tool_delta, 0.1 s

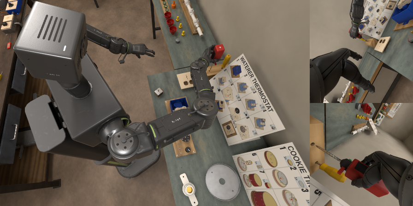R 311 735 610, 93 26 25, -26 1 97, 36, tips 14 10 105, 18 59 106, 3 58 106, -10 57 102, -23 76 91. L -97 773 657, 35 89 31, -94 32 12, 81, tips 13 10 103, 20 -86 105, 5 -90 105, -8 -34 55, -18 -33 50. Base. Camera 953, -5 92 40, 100 6 0

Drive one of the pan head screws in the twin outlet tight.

R458496482499500501485t502537489i499483495m501487495r500495499 L500500499500500500499t500500500i500497499m500500500r500500500l500500499 B500500500
